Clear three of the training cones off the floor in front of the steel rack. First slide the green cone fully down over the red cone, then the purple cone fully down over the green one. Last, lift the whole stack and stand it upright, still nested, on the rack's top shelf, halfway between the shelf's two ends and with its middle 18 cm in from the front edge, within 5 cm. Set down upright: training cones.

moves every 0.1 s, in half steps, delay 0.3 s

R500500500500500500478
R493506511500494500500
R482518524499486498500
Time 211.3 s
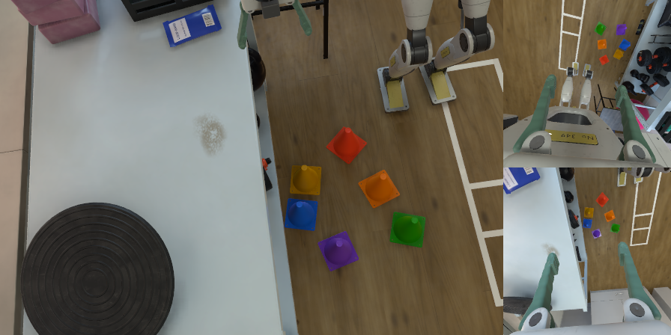C569 R480722406500600500599500515124e477631480 L615702437499600500401499485124e687626455

R472532540497478497500
R463542553494470495500
R463548557496466495500
R470552553496464495500
R477552542494464495500
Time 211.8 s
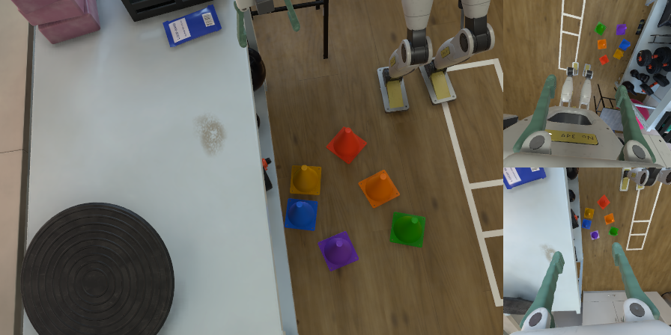C569 R476727413502600498596499528102e473634485 L615702437499600500401499485124e687626455

R481552535494464495500
R488552531494464495500
R493552525494464495500
R499554519493466496500
R504554513493466496500
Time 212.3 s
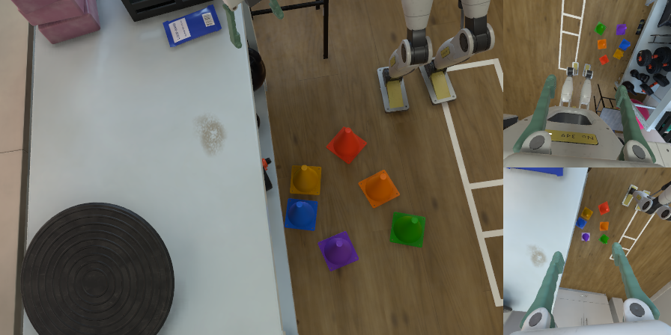C569 R469742425509599495581496559102e464645501 L615702437499600500401499485124e687626455

R511554507493464496500
R516554499491464497500
R521556494491466498500
R526556490491466498500
R531554485489466499500
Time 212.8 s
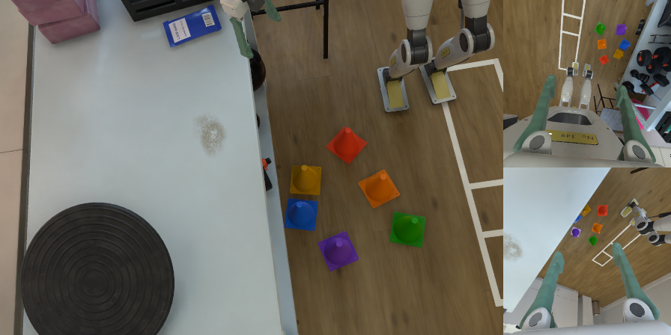C569 R470757429516598492555498583102e460653505 L615702437499600500401499485124e687626455

R536556481489466499500
R539556478489464499500
R542556473487464500500
R547556467488466502500
R552558464488466502500
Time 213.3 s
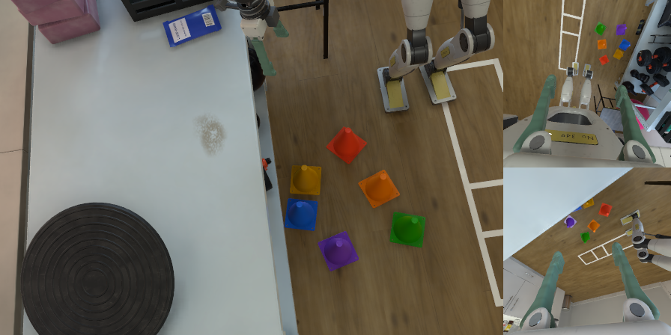C569 R477771426520597489528505596102e455661501 L615702437499600500401499485124e687626455

R555558461487466504500
R556558458487466504500
R560558457487466504500
R562556455487466506500
R565556451487466506500
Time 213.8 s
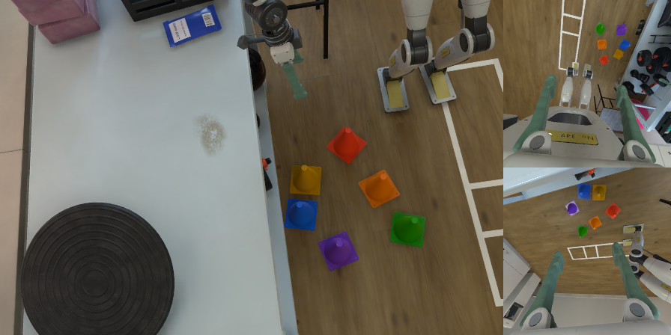C569 R492789415523596485491517598102e450675488 L615702437499600500401499485124e687626455

R566558449487468506500
R569558450488468508500
R570558448488466510500
R572558447486466510500
R572558447486468510500
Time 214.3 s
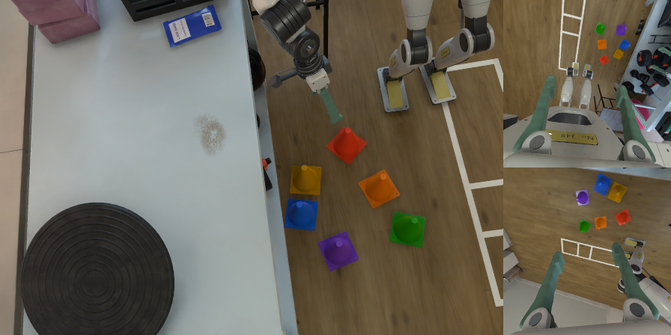C569 R510805402524595482459527587102e449702473 L615702437499600500401499485124e687626455

R571558450488468510500e551582441
R573558449488466510500
R573556449486466510500
R572558454486468510500
R570558454488468510500
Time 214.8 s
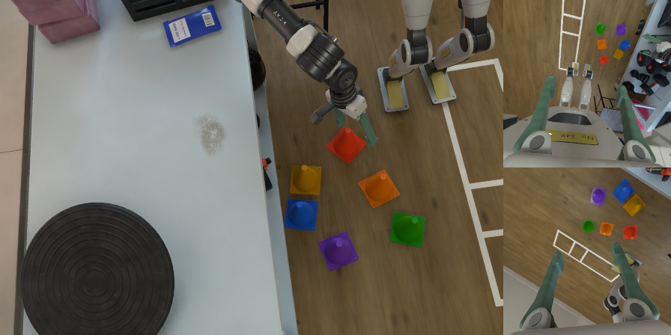C569 R530821387522595479431530565102e461732456 L615702437499600500401499485124e687626455

R568558457488468510500
R567556457487468512500
R566558462487468512500
R564558464488468510500
R563558467488468510500
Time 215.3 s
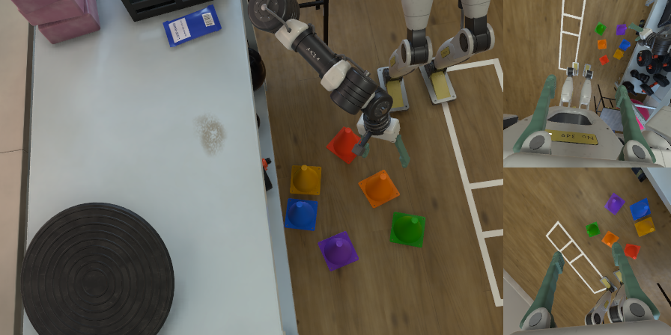C569 R550837374520595476411528536102e478749442 L615702437499600500401499485124e687626455

R560556470486466510500
R557556475488466510500
R553558482489468512500
R550558485489468512500
R545556491488468510500
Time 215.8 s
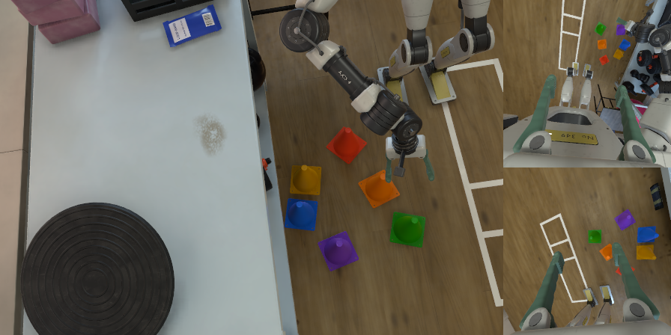C569 R567853365519594472402520503102e496758434 L615702437499600500401499485124e687626455

R541556498488466510500
R537556506488466510500
R534554509488468510500
R526548511490472507500
R517538514492478507500
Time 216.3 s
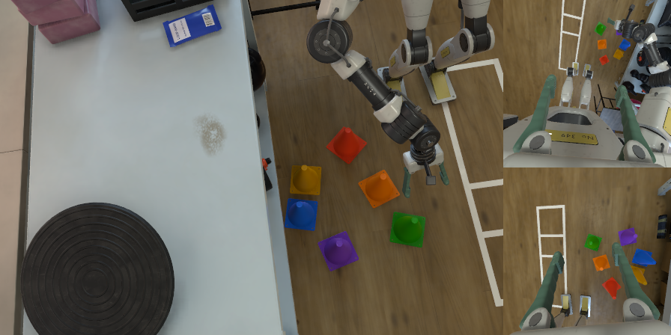C569 R581869362518593469405508469102e511763429 L615702437499600500401499485124e687626455

R510524512495486504500
R504510505
hold
hold
hold
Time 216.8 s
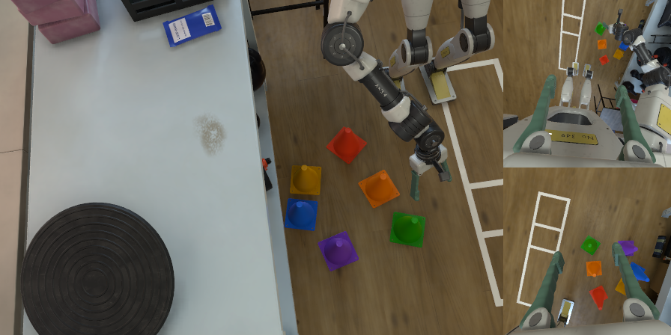C569 R586880365519592466413500450102e518767429 L615702437499600500401499485124e687626455

R501506502 L500506500
R499514502e499510498 L500514500e502514493
R499522502e496520495 L499522498501500502500e504526493
R499528502e494528495 L501532496502500501500e505534490
R500532500e497534497 L501540496504500501500e502540487
R500538500e499540498 L501548496504500501500e503546482
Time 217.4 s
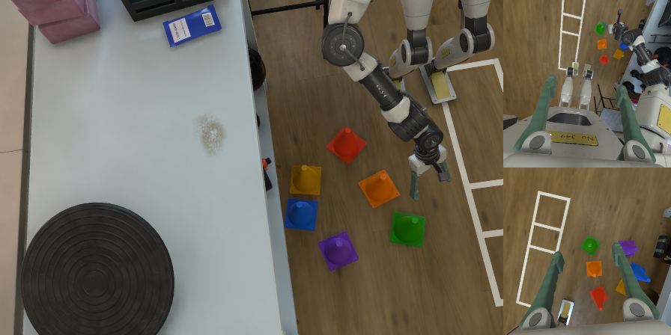C569 R586882366519592467413500450102e518768429 L615704437499600500401499485124e687627454

R500546500e502542499 L500554494504500501500e504552478
R500548500e504542499 L502558493504500501500e503554476
R500542500e501540498 L502550493504500501500e503548482
R500540500500500500500e499540498 L501546496504500501500e502544485
R500538500e499540498 L501544496e502544485
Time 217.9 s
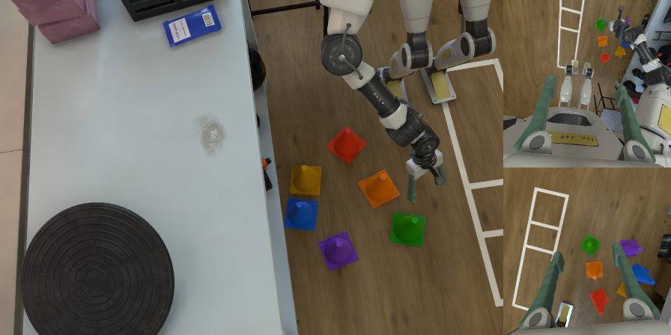C569 R586893366519592467413500450102e518778428 L615717435498600504401499485124e688639449

R500536500e497538497 L501542496502500501500e502544487
R499536498e497538497 L501542496504500501500e502544487
R500538500e497538497 L500542494e500544487
R500540500e499540496 L500546494504500501500e502546485
R500540500e497540497 L501546496e502546487
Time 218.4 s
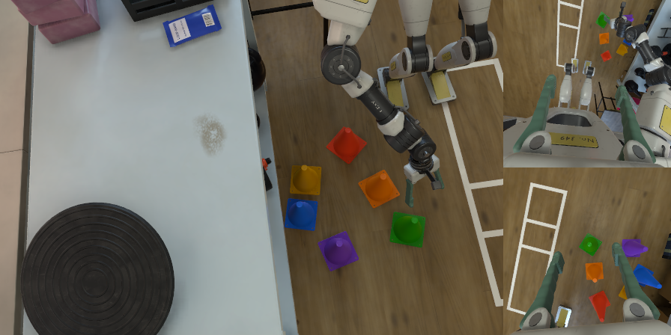C569 R586904366519592467413500450102e518789428 L616730434497600508401499485124e689652445

R500542500e497542497 L502548493502500501500e502548485
R500540500e497542497 L502546493502500501500e502548485
R500542500e497542497 L502550493504500501500e501550483
R500540500e497542497 L500550492504500501500e501550483
R500540500e497542497 L500548492504500501500e501548483
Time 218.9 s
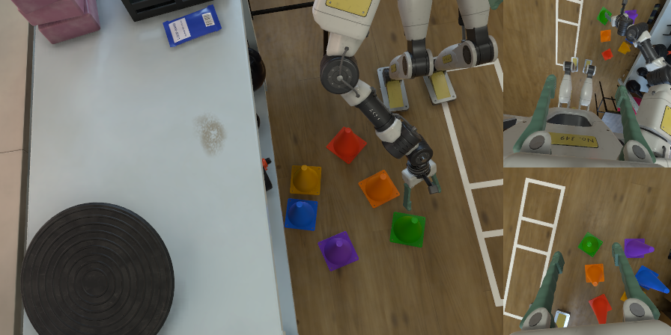C569 R586916366519592467413500450102e517800427 L616743432497599511401499485124e689665441

R500538500e496540495 L502546493e501548483
R501538502e494542495 L502548493504500501500e501548483
R500538500e494542495 L502548491e501548483
R499538498e494542495 L502548491504500501500e501548483
R500540500e496542495 L502552491e503552480
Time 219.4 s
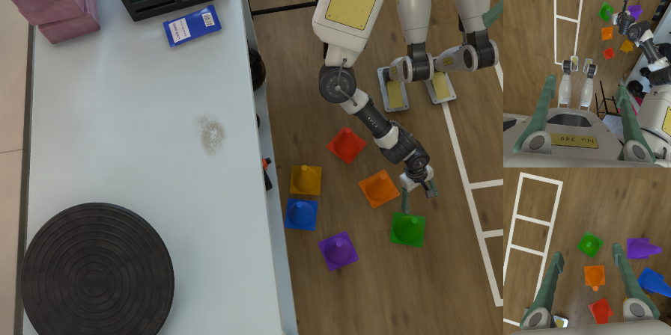C569 R586927366519592467413500450102e516811426 L616757430497599514401499485124e690679436

R500540500e496542495 L502552491504500501500e503552480
R499538498e494542493 L502550491e503550480
R499534498e492542494 L502546491504500501500e501550483
R500536500e492544494 L502550491e503552480
R502540499e494544493 L501552489504500501500e503554480
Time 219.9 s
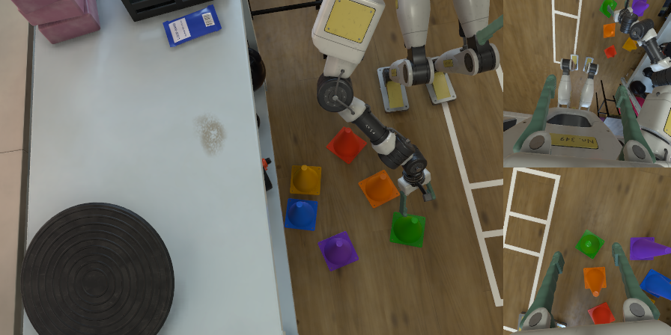C569 R586938366519592467413500450102e515823425 L617771428496598519401499485124e691693430

R502538499e492546494 L501552489504500501500e503554480
R500538500e492546494 L501554489504500501500e503556480
R498540499e492546494 L502556491e504556478
R499538498e492544494 L502552491504500501500e504554480
R501536498e491544492 L501550489e503554480
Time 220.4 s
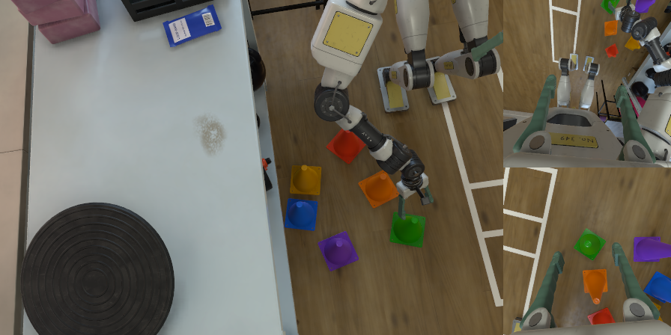C569 R586947366519592467413500450102e513835423 L617784425495597522401499485124e692707425

R502536499e491546492 L503552489504500501500e503556480
R499536498e490546495 L503552491e503554480
R499532498e488542495 L502544491502500501500e502548485
R499524498e488538493 L500532494e501538489
R500516500e493526496 L501522496502500499500e500526494
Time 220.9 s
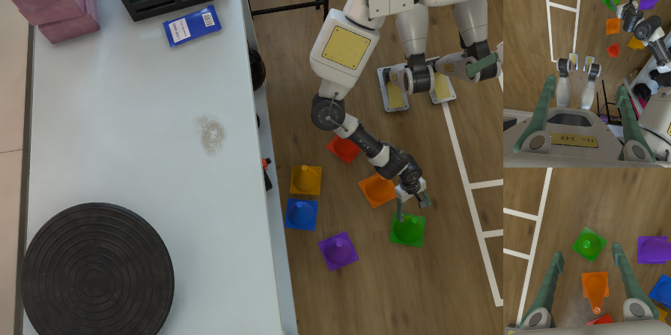C569 R586959366519592467413500450102e510847421 L617800422495596526401499485124e692723419

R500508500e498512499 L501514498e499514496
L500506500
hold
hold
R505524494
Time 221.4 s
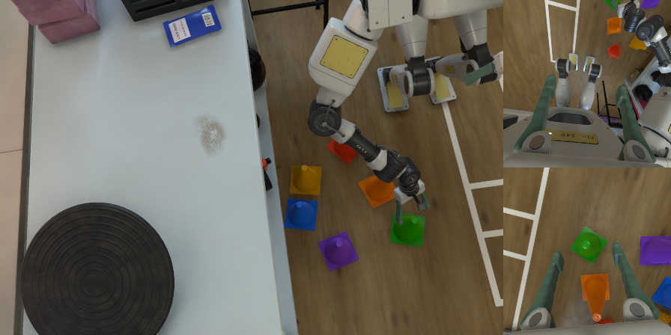C569 R586963365519592467413500450102e508856420 L618807421495596528401499485124e693732417

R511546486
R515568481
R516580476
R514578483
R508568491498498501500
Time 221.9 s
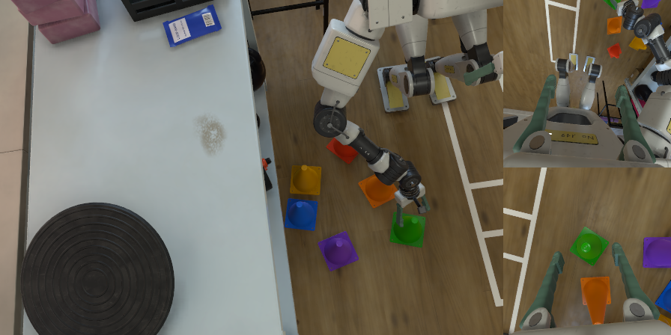C569 R587970363519592467413500450102e512857420 L618807421495596528401499485124e693732417

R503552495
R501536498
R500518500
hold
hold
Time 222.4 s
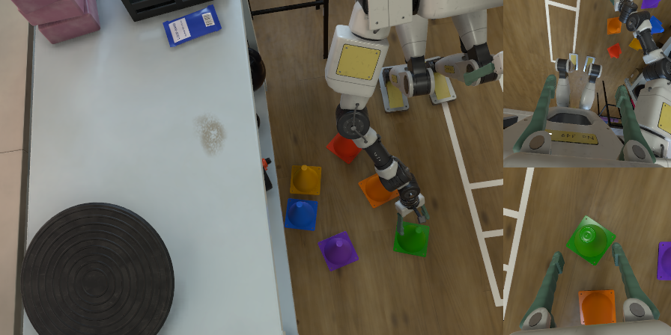C569 R590988360519592467414500449102e529864420 L618807421495596528401499485124e693732417

hold
R504498486
R508498472
R511496466
R509496466
R508496472
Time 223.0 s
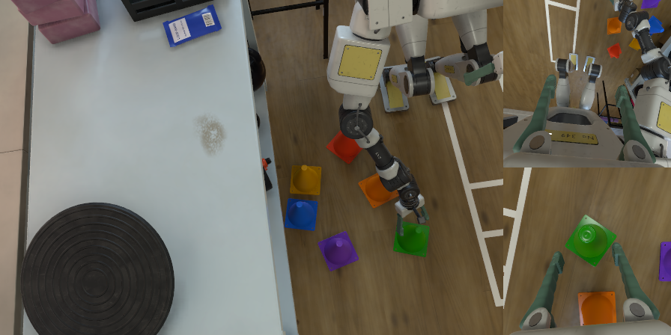C569 R590990359519592466414500450102e532864420 L618807421495596528401499485124e693732417

R504498480
R503500491
hold
hold
R500500500500500500460
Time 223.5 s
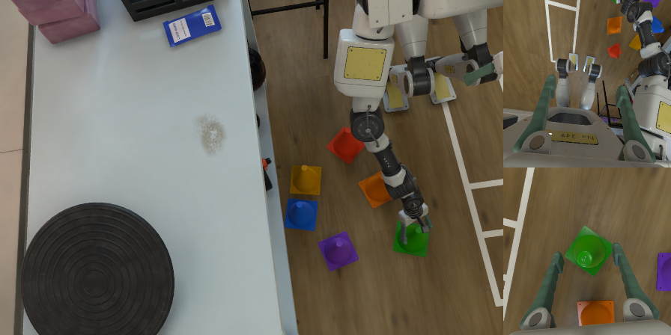C569 R592989351520592467414500450102e540863416 L618807421495596528401499485124e693732417

R500500500500500500460
R500500500500502500460
R500500500500502500460
R500500500500500500460
R500500500
hold
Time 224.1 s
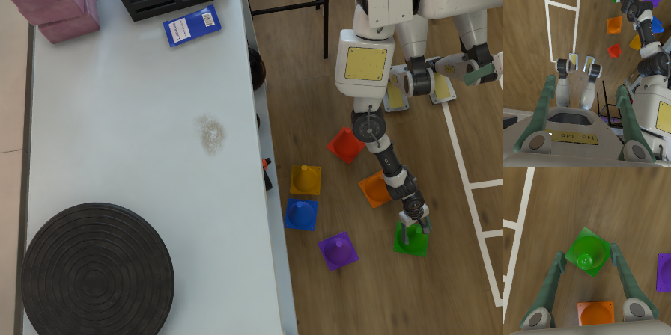C569 R593988350519592466414500450092e541862416 L618807421495596528401499485124e693732417

hold
R500496500
R498476501500500500493
R498452501
R492432502500504500500
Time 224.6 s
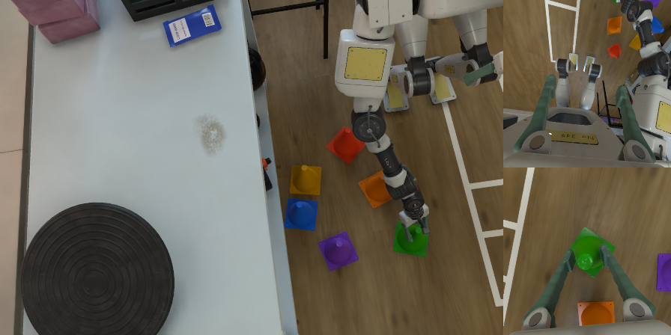C569 R593988350519592466413500450052e541862416 L618807421495596528401499485124e693732417

R488418503500508500500 L500500500
R481412508501516498500
R474414512501526498500
R467426516500534500500
R468442518501536502500
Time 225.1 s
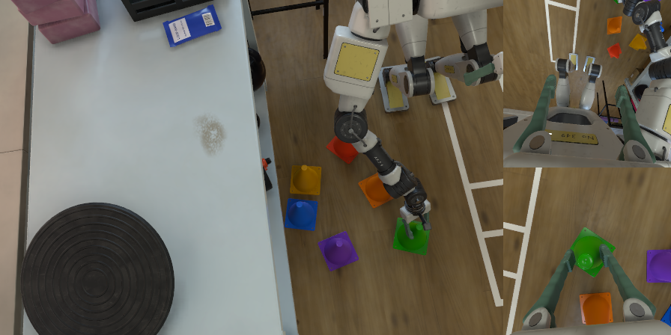C569 R591974351518592465412499453052e525859415 L618807421495596528401499485124e693732417

R469456522502538499500
R469462524502538499500
R468468526500536500500
R468472526501536502500
R469476530501538502500
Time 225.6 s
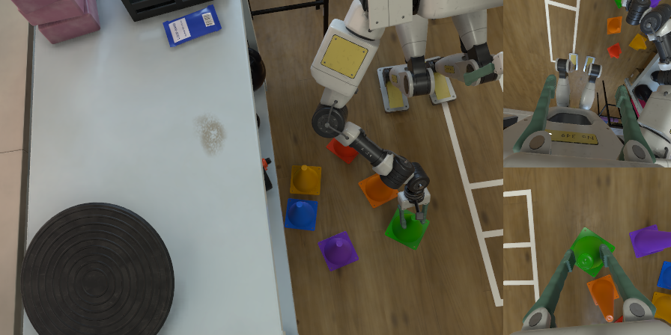C569 R583955355507592462402500482052e511857419 L618807421495596528401499485124e693732417

R472478531500538500500
R470482534500536500500
R469482534501536502500
R469484536501536502500
R470486540501538502500
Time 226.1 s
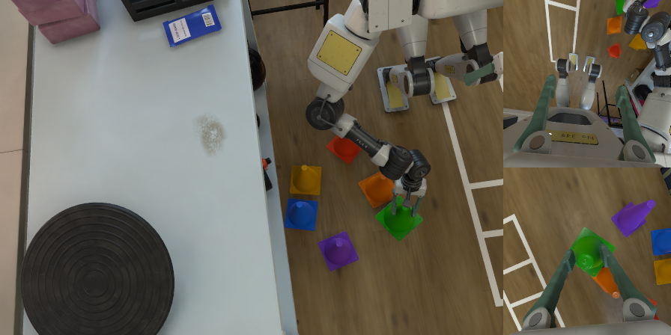C569 R574947363494592462401501517052e508862428 L618807421495596528401499485124e693732417

R471488542501538502500
R469488545501536502500
R468490547501536502500
R467490551499538502500
R467492556499538502500
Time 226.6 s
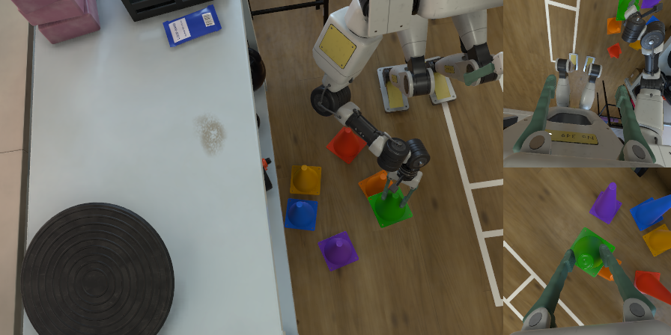C569 R565942374481592467414500550052e514872446 L618807421495596528401499485124e693732417

R467492558500536500500e502510564
R466492560500536500500e500506563
R465494565500536500500e501504560
R465496571501536502500e497500561
R463496578501536502500e492496565
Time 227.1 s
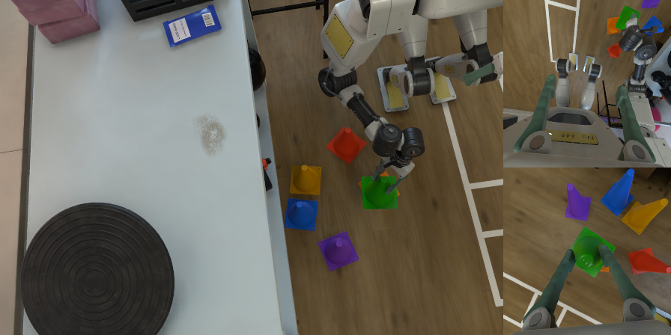C569 R556940388470592476436500577052e520879466 L618807421495596528401499485124e693732417

R462498584501536502500e488492570
R460498591501536502500e482486574
R462500597501532502500e477480578
R463500601500528500500
R463502601500524500500
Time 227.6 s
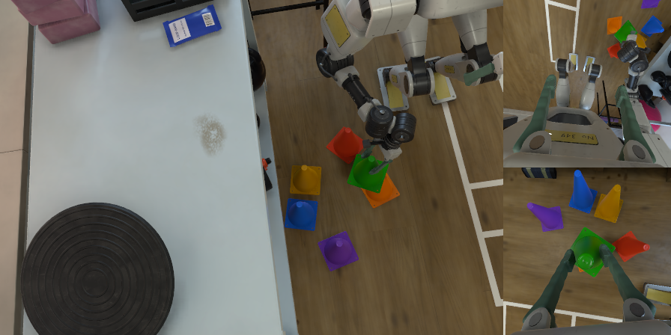C569 R546938409464592487467500594052e518878485 L618807421495596528401499485124e693732417

R467504600502520501500
R471504598502516501500
R474504595500512500500
R478502582500508500500
R486502565
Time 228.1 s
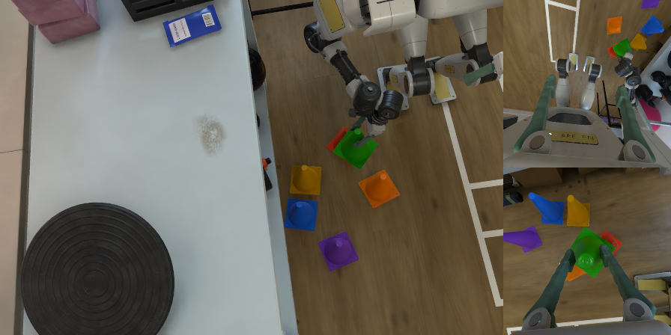C569 R537938434462592496490501600052e508869505 L618807421495596528401499485124e693732417

R493502540
R496502514
hold
hold
R502524499
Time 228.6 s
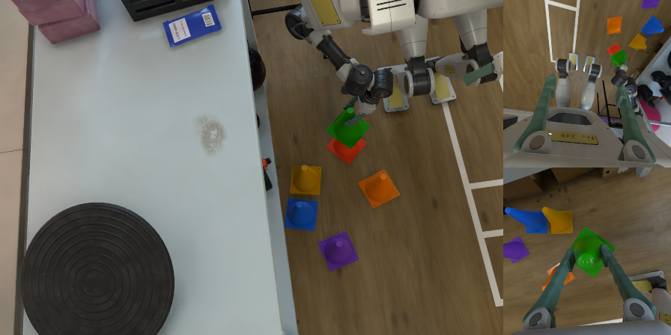C569 R531939456461592499498501600052e494859511 L618807421495596528401499485124e693732417

R502552499
R503578497
R504592499501500498500
R500588500
R501578502
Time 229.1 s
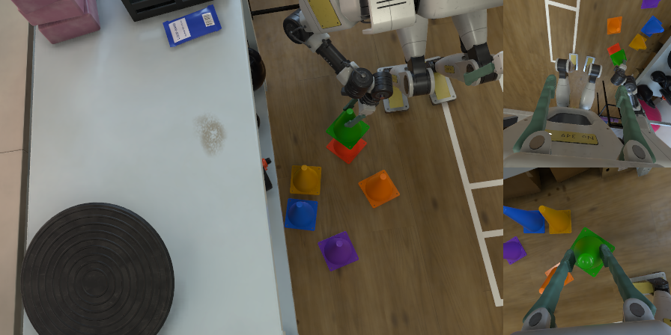C569 R531945457460592499498501600052e492860506 L618807421495596528401499485124e693732417

R502574501
R501578502
R499580502e516510435
R498570501
R502554499
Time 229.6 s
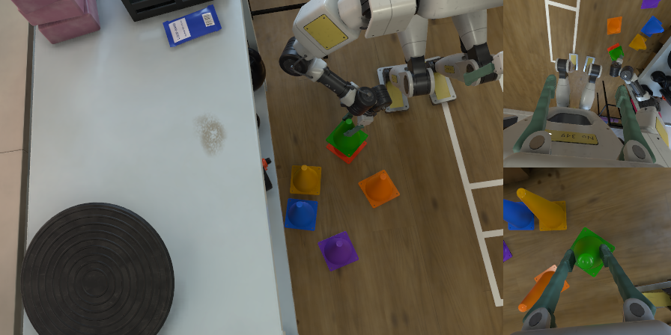C569 R531968457461592499498501600052e488863477 L618807421495596528401499485124e693732417

R501538498
R502524499500500500540
R500512500500500500540
R500504500500500500540
R500500500
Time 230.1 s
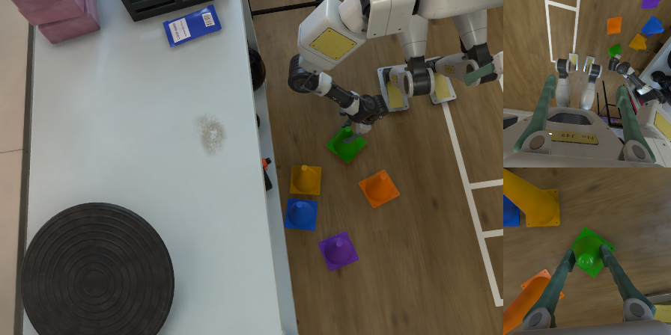C569 R531985457461592499498500600052e493866464 L618807421495596528401499485124e693732417

hold
hold
hold
hold
R502476499500500500507
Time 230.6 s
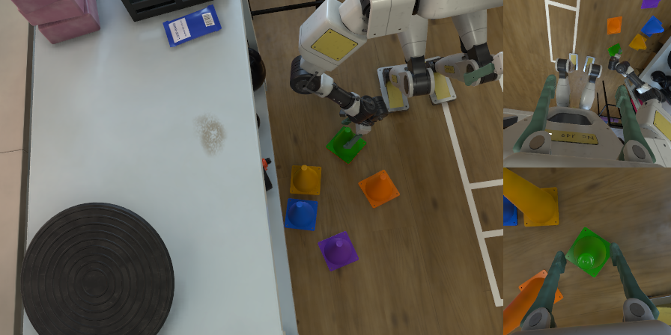C569 R531987456461592499498500600093e494866464 L618807421495596528401499485124e693732417

R505450494
R508432483495506497500
R506426471489514497500
R501432462484522496500
R500444456481528493500
R500456456481530491500
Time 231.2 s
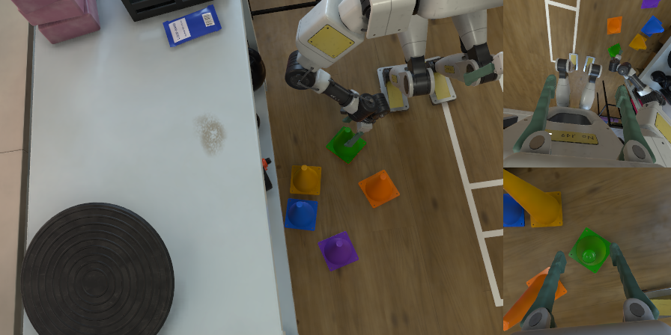C569 R532977455462592499500501600093e490864468 L618807421495596528401499485124e693732417

R498464457482530489500
R498472459485530486500
R500476458487530483500
R500480458489530483500
R500482458489530483500
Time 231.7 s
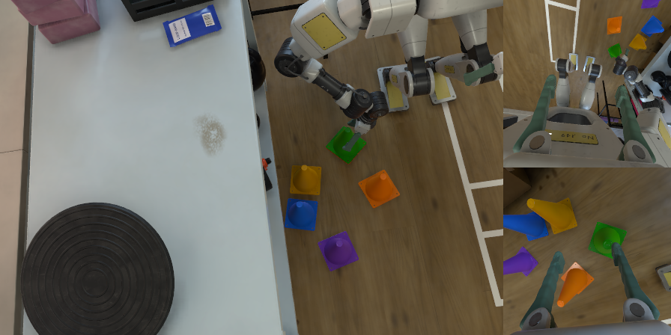C569 R532964445467594493523515596100e483859478 L618807421495596528401499485124e693732417

R498484457489532484500e516506539
R497484455491532484500e521512535
R496486457491530484500e524512531
R495488456490530486500e521512523
R495490454488532487500
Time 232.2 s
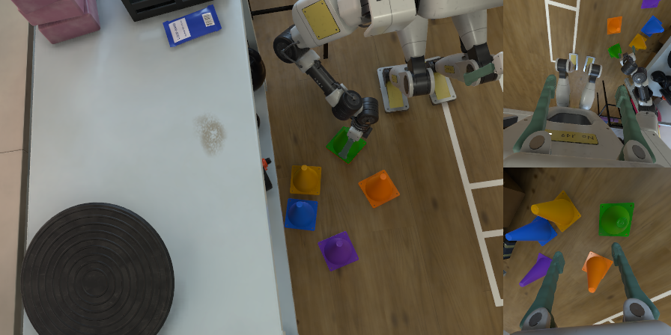C569 R532957432481598490556519581100e485859490 L618807421495596528401499485124e693732417

R495492454486534489500
R496492451485532492500
R495494449484532494500
R493496450482532495500
R493496450480530497500
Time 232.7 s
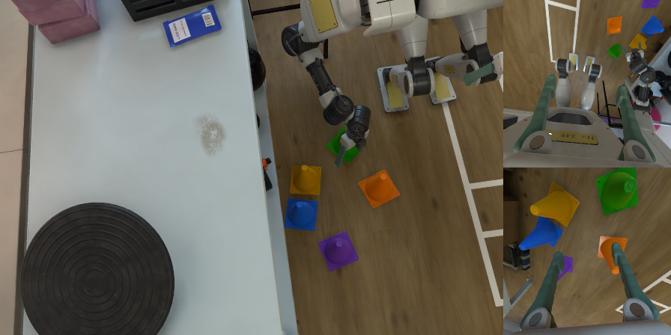C569 R531955420491598484580517558100e491862496 L618807421495596528401499485124e693732417

R493496448479530498500
R491498448477530499500
R491498448477528501500
R491500448475528501500
R490500447475528499500
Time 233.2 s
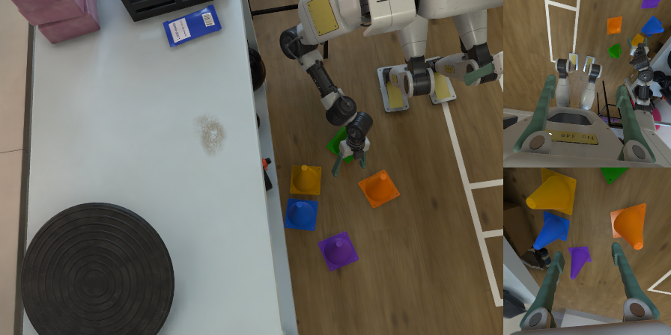C569 R529953406488595471594520528100e489862493 L618807421495596528401499485124e693732417

R490502445475526499500
R491504440472526498500
R490506438472526496500
R490508432473526493500e538526472
R488510426473524493500e541528469
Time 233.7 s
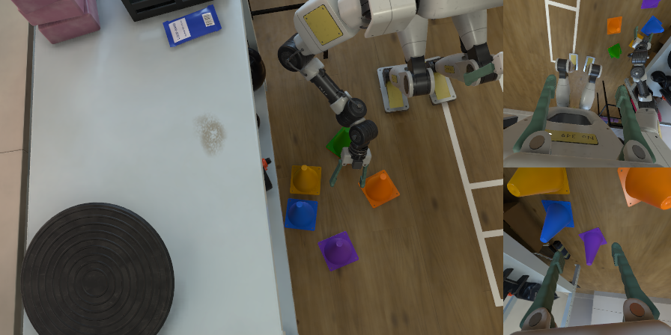C569 R527954391478587455597523497100e488863482 L618807421495596528401499485124e693732417

R489516415474524491500e549530469
R489520407478522488500
R489524405481518487500
R490528409486512488500
R492526423491506492500
